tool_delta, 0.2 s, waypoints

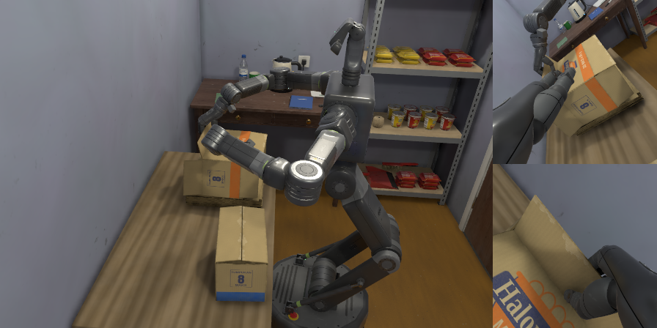R -145 808 1593, -1 100 0, -97 -1 -24, 0, tips 17 40 123, 20 53 126, 5 48 125, -12 43 120, -27 49 109. L -54 724 1221, 0 98 19, -4 19 -98, 28, tips 55 -104 74, 27 -143 97, 4 -150 106, -17 -145 98, -40 -123 85. Base. Camera 1042, 1 51 86, 100 -3 0

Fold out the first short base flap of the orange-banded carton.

R458484526501500500500t503536479i499476488m500487492r501498499l500500500 L500500500500500500499t501500500i501500500m500497496r500500500 B500500500
